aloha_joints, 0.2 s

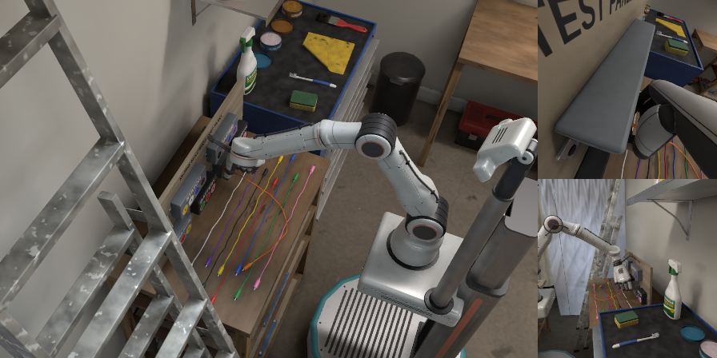R joints -7 30 94 -54 60 115, 725 -25 72, 32 16 -93, -6 -98 -19, 0, tips 23 54 154, 26 78 157, 9 63 89, -14 61 80, -32 59 72. Torso joints 517. Base. Camera 177 1174 1737, 20 -58 -79, -92 -38 5
[-0.116, 0.527, 1.643, -0.951, 1.052, 2.008, 0.00, 0.023, 0.054, 0.154, 0.026, 0.078, 0.157, 0.009, 0.063, 0.089, -0.014, 0.061, 0.080, -0.032, 0.059, 0.072, 0.517, 0.000, 0.000, 0.000]

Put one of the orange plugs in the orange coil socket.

[-0.115, 0.548, 1.597, -0.939, 1.104, 1.957, 0.00, 0.029, 0.081, 0.139, 0.032, 0.051, 0.137, 0.009, 0.064, 0.090, -0.015, 0.061, 0.080, -0.031, 0.059, 0.072, 0.517, 0.000, 0.000, 0.000]
